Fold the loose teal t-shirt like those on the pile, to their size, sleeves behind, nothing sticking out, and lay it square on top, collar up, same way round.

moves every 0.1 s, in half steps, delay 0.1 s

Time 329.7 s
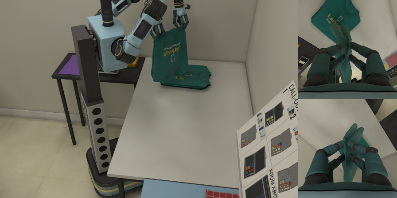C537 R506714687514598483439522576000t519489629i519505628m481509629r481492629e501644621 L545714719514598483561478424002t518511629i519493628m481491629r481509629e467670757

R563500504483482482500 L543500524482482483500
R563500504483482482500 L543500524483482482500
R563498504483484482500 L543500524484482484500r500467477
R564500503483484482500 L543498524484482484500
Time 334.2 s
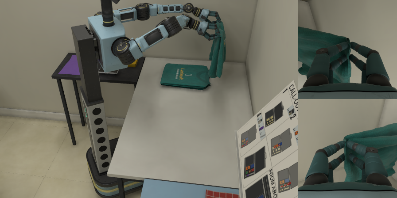C537 R598716695591537484463593507000t518489629i519505628m481508629r481491629e521674635 L608717745591538483537407493001t518511629i519494627m481493628r481510630e480697746

hold
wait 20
R496502498500502500500 L491502497499500498500
R494508499498502501500 L488506496
R490514499 L486512497
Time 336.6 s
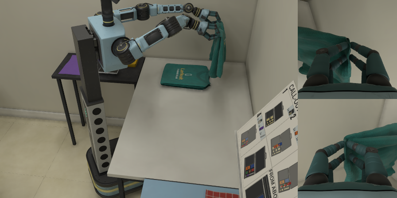C537 R598716695591538484463593507000t518489629i519505628m481508629r481491629e521674635 L608717745591538483537407493001t518511629i519494627m481493628r481510630e480697746

R487518499 L484516498500500500500
R484524498 L480522499
R483528497501500502500 L476528497501500502500
R480532499 L474532498501500502500
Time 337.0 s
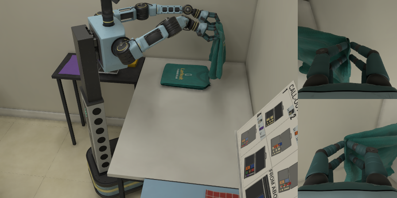C537 R597719695591538483463593506000t518489629i519505628m481508629r481491629e521675636 L606719745591538483537407493001t518511629i519494627m481493628r481510630e479698749

R477536498501500504500 L470536498501500504500
R473540499 L467538498
R469540501501500504500 L464538500501500504500
R465540502 L462538501
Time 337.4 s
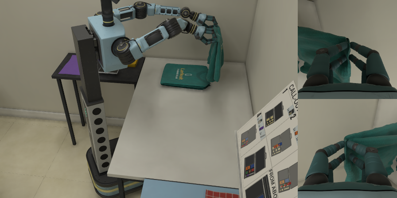C537 R594724695590539483461592507000t518489629i519505628m481508629r481491629e522677636 L603725745591539484538408493001t518511629i519494627m481493628r481510630e476697755

R462538504501500504500 L460536500501500504500
R459536503 L455536501
R457534504501500504500 L453534502501500504500
R455532504 L451534502
